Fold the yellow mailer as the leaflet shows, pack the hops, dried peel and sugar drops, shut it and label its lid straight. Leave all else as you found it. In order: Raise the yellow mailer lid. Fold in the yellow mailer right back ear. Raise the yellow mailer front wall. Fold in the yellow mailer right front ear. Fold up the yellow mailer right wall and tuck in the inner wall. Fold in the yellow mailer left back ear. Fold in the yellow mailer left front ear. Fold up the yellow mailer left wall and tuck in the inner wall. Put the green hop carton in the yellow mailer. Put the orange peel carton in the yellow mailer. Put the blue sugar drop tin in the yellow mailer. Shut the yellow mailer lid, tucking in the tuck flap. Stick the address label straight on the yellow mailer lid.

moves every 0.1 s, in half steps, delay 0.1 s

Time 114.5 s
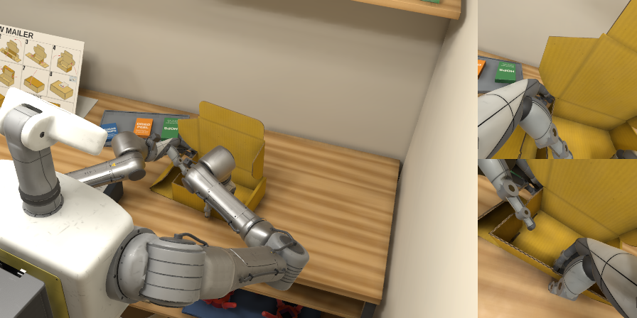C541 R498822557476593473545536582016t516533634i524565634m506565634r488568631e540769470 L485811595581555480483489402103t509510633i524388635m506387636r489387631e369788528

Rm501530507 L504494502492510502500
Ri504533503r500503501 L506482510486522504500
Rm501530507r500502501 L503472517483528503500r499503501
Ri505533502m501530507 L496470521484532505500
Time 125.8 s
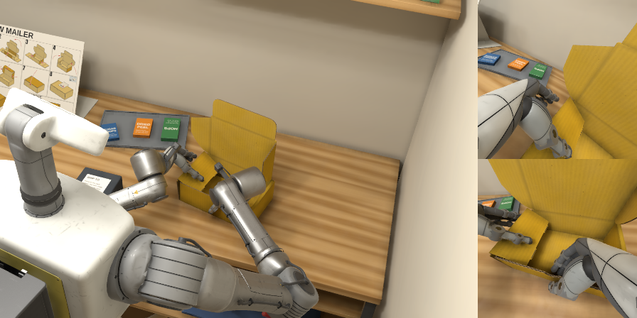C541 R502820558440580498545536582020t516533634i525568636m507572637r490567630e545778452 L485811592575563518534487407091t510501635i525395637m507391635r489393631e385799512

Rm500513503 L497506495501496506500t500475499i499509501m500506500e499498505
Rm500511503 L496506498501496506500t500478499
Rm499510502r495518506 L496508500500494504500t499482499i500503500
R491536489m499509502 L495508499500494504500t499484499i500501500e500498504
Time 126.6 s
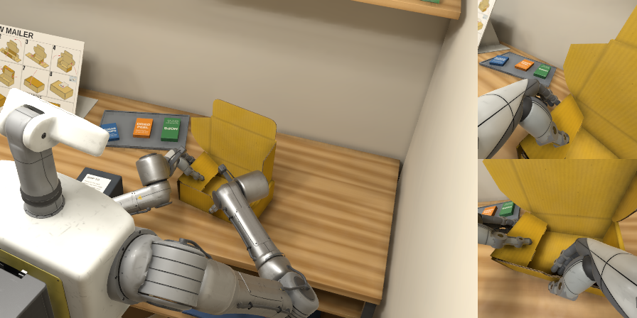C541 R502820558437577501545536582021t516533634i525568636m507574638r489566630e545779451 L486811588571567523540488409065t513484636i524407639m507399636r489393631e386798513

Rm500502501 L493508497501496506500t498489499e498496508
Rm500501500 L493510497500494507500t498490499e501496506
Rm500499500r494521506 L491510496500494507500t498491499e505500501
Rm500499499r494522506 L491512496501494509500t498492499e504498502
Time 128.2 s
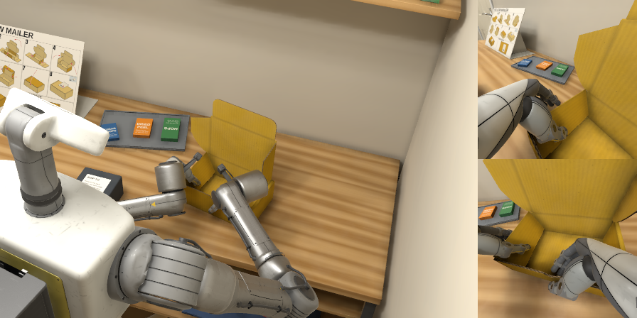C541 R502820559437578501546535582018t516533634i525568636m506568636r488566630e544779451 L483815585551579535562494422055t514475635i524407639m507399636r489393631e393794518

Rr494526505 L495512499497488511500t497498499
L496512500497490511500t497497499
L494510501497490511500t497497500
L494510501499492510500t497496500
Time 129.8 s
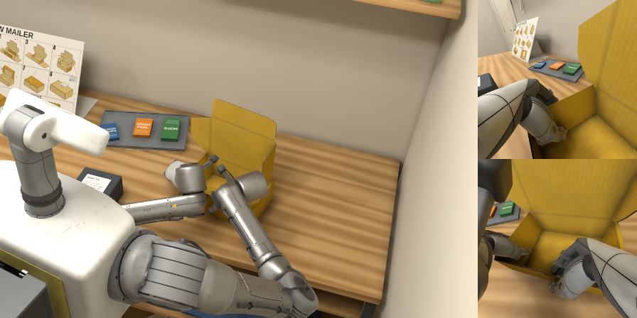C541 R502820558437578501545535582018t516533634i525568636m506568636r489567630e544779451 L482819583532587537575501434035t515471633i524424635m507415634r489398631e406792517

L487492510486502481500t502473491i500509498m500510499r500511500
L487492510484500482500t502473491i500506499m500507500r500511500
L487490510483500480500t503471490i499506499m500505500r500511500
L489488509483500480500t503470489i499508498m500505500r500511500e478500511
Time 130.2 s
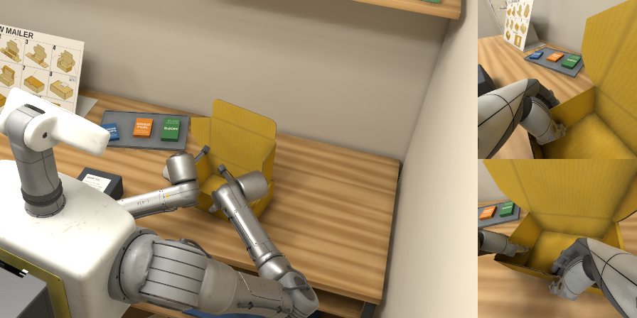C541 R502820558437578501545535582018t516533634i525568636m506568636r489567630e544779451 L482818583544586527573483434020t516468633i524433633m507429633r489412631e402793516

L487486510483500480500t503471488i499510497m500505499r500511500e470494523
L487486510483500480500t503471488i500511496m500504499r500511500e467490530
L487484510484500482500t503470488m500505499r500510500e467490530
L489486509490500487500t503470488i499511497e476492522
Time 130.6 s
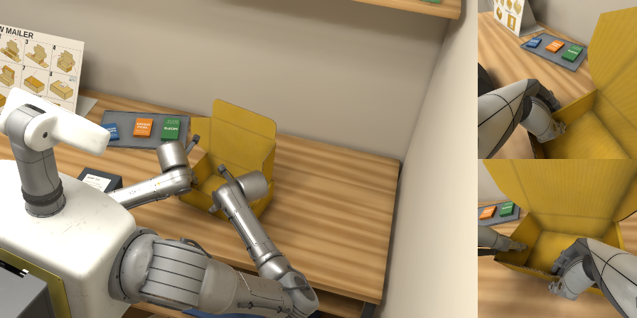C541 R502820559437578501546536582018t516533634i525568636m506568636r489566630e544779451 L482817583556581517570465438016t516465633i524433633m507432633r489425631e398792519

Lt503470488
L492488507t503470487
Lt503470487
Rr494527506 Lt503470487
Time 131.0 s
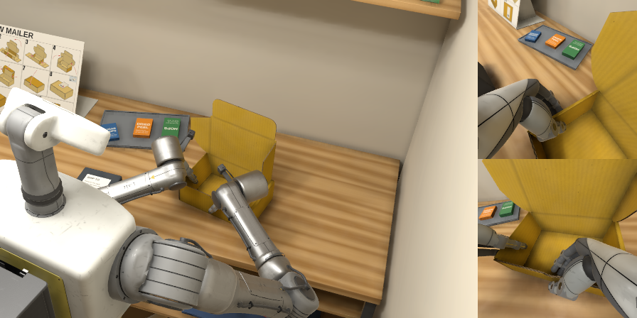C541 R502820559437578501546536582018t516533634i525568636m506568636r489566630e544779450 L482816583560579513568458440016t516465634i524434634m507432634r489432631e395792521

Lt503470487i499511496
Lt503470487
L494496506507498508500t503470487
L496502505514496519500t503470487
L498506504517496525500t503470487
Rr494527505 L499512503518496526500t503471487
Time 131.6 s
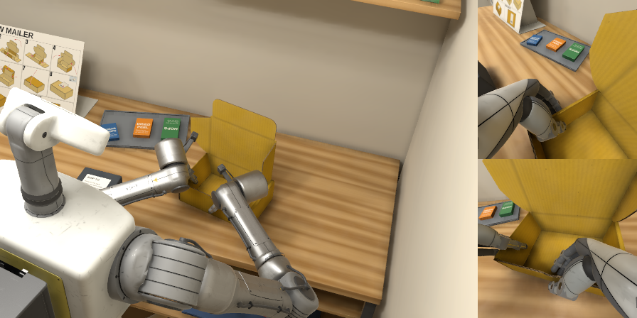C541 R502820558437578501546535582018t516533634i525568636m506568636r489567630e544779450 L482816583554582518571466439014t516464634i523434634m507433634r489432631e397791522

L499516503518496526500t502472488
L499518503518496526500t502475490i500511496
L498520504518498526500t501477491e519490507
L499522505517500525500t501478491i499513496m499504499r500503500
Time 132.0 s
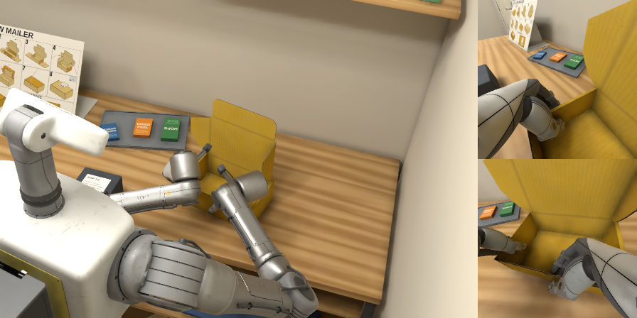C541 R502820558437578501545535582018t516533634i525568636m506568636r489567630e544779451 L482817583538587531577488437006t517458631i524435633m507435633r489432631e403789522

Rr493526505 L497516507508502509500t500480492m499504499
L494510509495504491500t502477490i498511496
L490506511487506482500t502477490i498511496
L490502511485506479500t502477489m500502499
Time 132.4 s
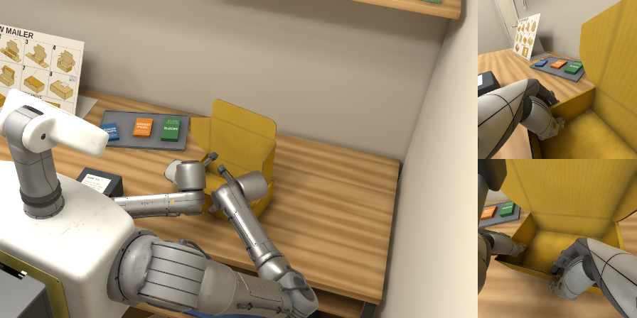C541 R502820558437578502545535582018t516533634i525568636m506568636r489567630e544779451 L482818583533587536577497436004t518457631i525436633m506437633r489435631e403788523

Rr493526506 L492498510485504479500t502476489
L492494510485504479500t502475489
L492492510483502480500t502475488i499509497e476502503
L494488509483500480500t503473488i499511497m500504499r500502500e480500505
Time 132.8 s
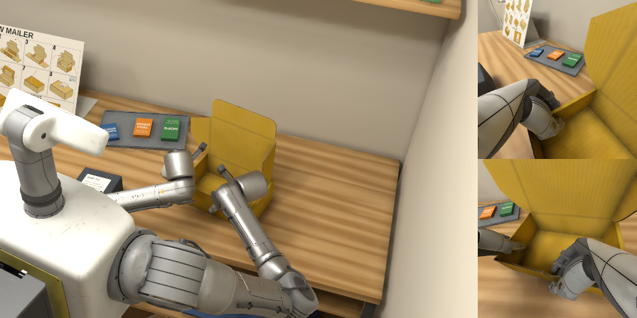C541 R502820559437578501546535582018t516533634i525568636m506568636r489567630e544779451 L482817584547585525573479435005t517458632i524436633m506437633r489435631e398791522

L494486509483500480500t503472487e478498511
L494484509483500480500t503472487e478498511
L494484509489500486500t503472487m500506498
L494484506495502491500t503472487i498513495r500505498
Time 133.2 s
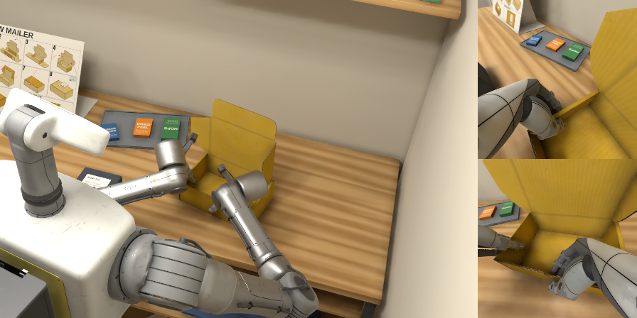C541 R502820559437578501546535582018t516533634i525568636m506568636r489566630e544779451 L482817584557580515569462439008t517459633i524436634m506434634r489435632e395791523

Lt503472487
Lt503472488
Lt503472488i499513495
Lt503472487
L495486508t503472487
L497492507502500503500t503472487
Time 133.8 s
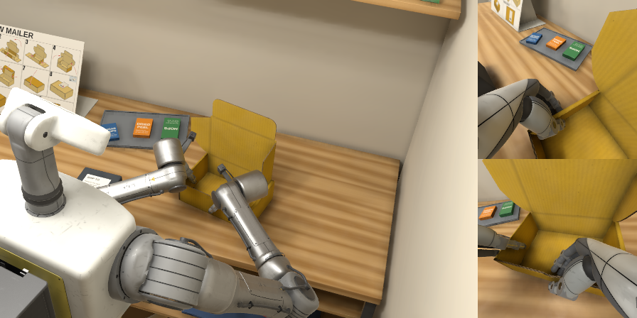C541 R502820559437578501546536582018t516533634i525568636m506568636r489566630e544779450 L482817584558580515569461439008t517460633i524436634m506434634r489436631e394791523

L498496504508498514500t503472487
L499502503512498521500t503472488
L501508502513496522500t503473488
L501512502516498523500t503473488
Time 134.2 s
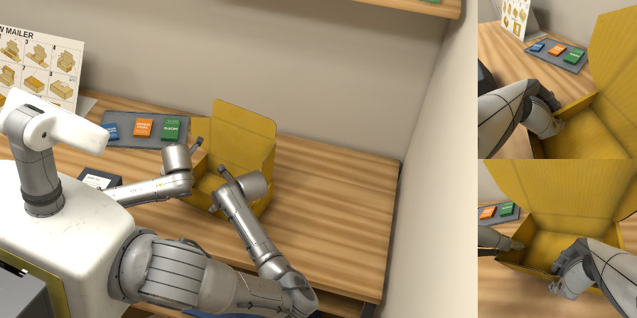C541 R502820558437578501546535582018t516533634i525568636m506568636r489567630e544779450 L482817584547585523574475438005t517458633i524437634m506437633r489438631e398789524

Rt500501500i500498500m500498500r497516505 L501516502517498525500t503474488e521488508
R495538491t500503499i500497499m500499499r499503502 L501520502518500526500t502474488
R496540493t501509498i499494499m500497499r500501501 L499524503517500525500t502475488i498513495
Rt501515496i499492498m500496499r499501502 L498524504510500517500t502475488i499512495
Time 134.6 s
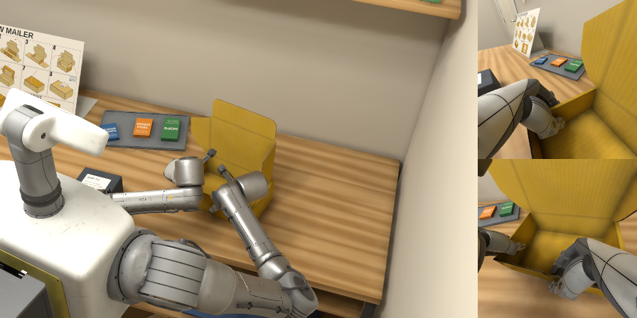C541 R502820559437578501545535582015t516535634i525566635m506567635r490565629e544779451 L482818583532588536578497437003t518456632i524436634m506437633r489439630e403787525

Rt501516495i499492497r499498503 Lt502476489
Rt501514496i500496498m500497499 L494522506499500503500t502476489
Rt500508498i500501500m500500499 Lt502477489
Rt500505499i500504502m500501500r499506503 Lt502477489
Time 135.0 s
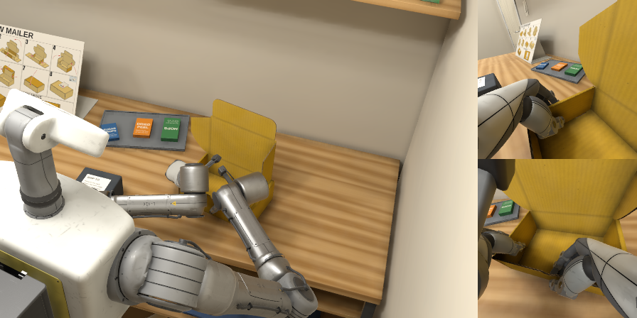C541 R502821558436577501545536582006t517538633i524558632m506563634r490558628e544780451 L482818583528588540578504437003t518455631i525435634m506437633r489439630e405786525

Rt500503499i500505502m500502501 Lt502477489
Rt500503499m500502501 Lt502477489
R494528494494500506500t501509497i500499499m500499500 L499522505499500503500t502477489
R494528494t501516495i500494498m500498499 L501524506501502506500t502477489
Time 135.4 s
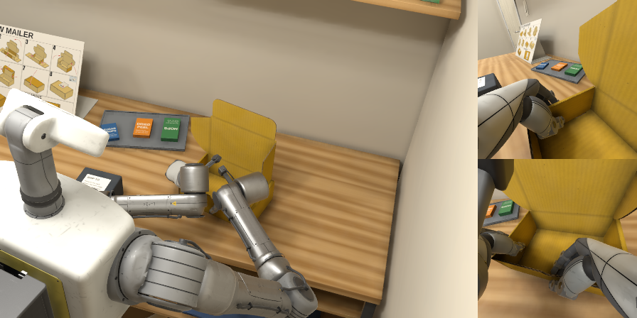C541 R502821558436577501545536582011t516537634i524563635m506564634r490557627e544780451 L482818583527588540578504437003t518455631i525435634m506437633r489439630e405786525

R494528494t502519494i499493497m500497499r499506504 L503528505503502510500t502477489
Rt502520493i499493498 L503530505506500510500t502478490
Rt502519493i499497499 L501534506506500510500t502478490
Rt501517494r499506503 L501536506503502510500t502479490
